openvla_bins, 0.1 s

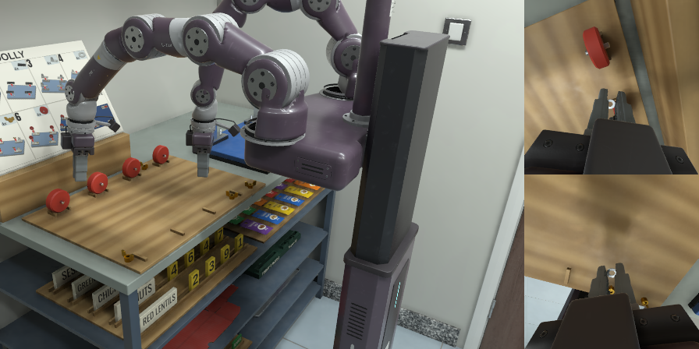R -165 -10 1331, -6 91 42, 0 -42 91, 14. L -481 1 1256, -16 92 36, -49 -39 78, 14. Base. Camera 634, 5 -91 -42

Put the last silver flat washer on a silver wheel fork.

128 114 129 128 120 125 24 138 117 124 128 127 128 24 128 128 128
